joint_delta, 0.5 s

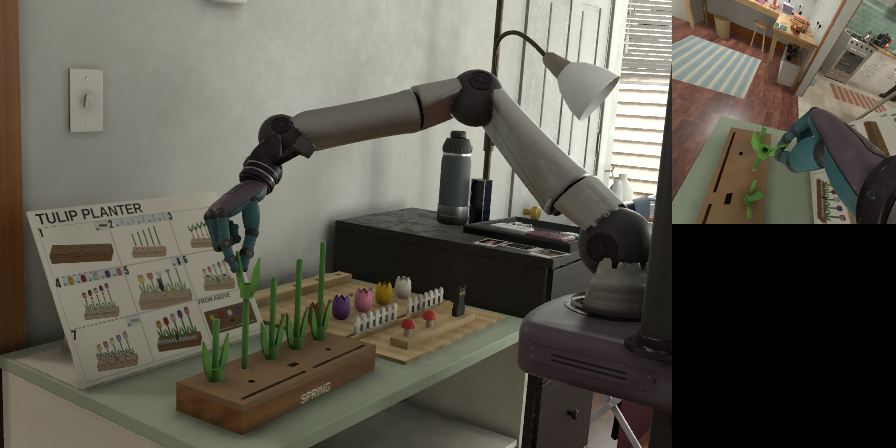R joints 5 52 56 72 -5 52 -39, 519 373 211, -26 11 -96, 24 97 4, 0, tips 15 40 124, 16 55 125, 7 46 63, -10 43 55, -22 42 51. Torso joints 612. Base. Camera -331 1245 495, 60 -78 -17, -79 -61 5

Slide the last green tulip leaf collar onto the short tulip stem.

R501507498508498489495500t502510496i502489496m500499501r500500500l500500500 B500500500
